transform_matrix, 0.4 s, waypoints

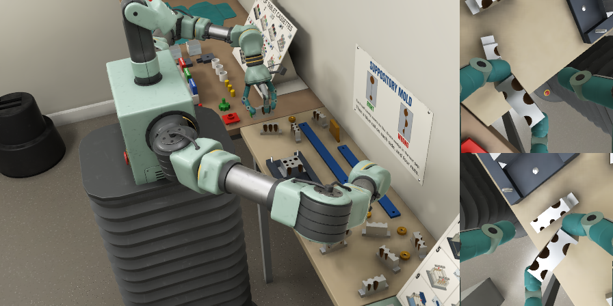R 405 -257 109, -15 39 -91, 34 -84 -41, 53, tips 0 -30 144, 33 16 146, -34 15 146. L 407 323 124, 0 -42 -91, 0 -91 42, 53, tips 0 31 145, 34 -15 146, -33 -15 146. Base. Camera -49 -1193 1164, 16 78 -61, 96 -28 -10
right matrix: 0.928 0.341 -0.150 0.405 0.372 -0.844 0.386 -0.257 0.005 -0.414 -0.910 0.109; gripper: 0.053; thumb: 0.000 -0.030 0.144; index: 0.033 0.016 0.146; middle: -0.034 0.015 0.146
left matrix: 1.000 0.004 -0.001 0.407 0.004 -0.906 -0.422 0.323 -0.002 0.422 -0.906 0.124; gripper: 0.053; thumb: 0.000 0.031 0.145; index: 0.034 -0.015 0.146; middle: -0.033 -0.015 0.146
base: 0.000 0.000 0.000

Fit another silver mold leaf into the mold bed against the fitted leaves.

right matrix: 0.960 -0.251 0.124 0.412 -0.280 -0.869 0.409 -0.201 0.005 -0.427 -0.904 0.115; gripper: 0.039; index: 0.022 0.013 0.143; middle: -0.023 0.013 0.143
left matrix: 1.000 0.004 0.000 0.408 0.003 -0.906 -0.422 0.324 -0.002 0.422 -0.906 0.124; gripper: 0.039; thumb: 0.000 0.030 0.145; index: 0.023 -0.013 0.144; middle: -0.022 -0.013 0.144
